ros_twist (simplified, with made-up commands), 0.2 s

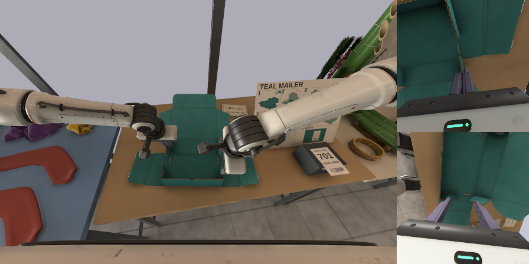R 386 -95 90, 28 0 -96, 96 -1 28, 75. L 482 133 54, 32 -3 -95, 3 100 -2, 2. Base. Head 0 50. Camera 146 0 541, 64 0 -77, 0 -100 0

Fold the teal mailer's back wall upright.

right_twist: {linear: {x: 0.000, y: 0.000, z: 0.000}, angular: {x: 0.00, y: 0.00, z: 0.00}}
right_gripper: {position: 0.076}
left_twist: {linear: {x: -0.049, y: -0.003, z: 0.002}, angular: {x: 0.05, y: -0.89, z: 0.07}}
left_gripper: {position: 0.000}
cmd_vel: {linear: {x: 0.000, y: 0.000}, angular: {z: 0.00}}
head: {pan: 0.00, tilt: 0.00}
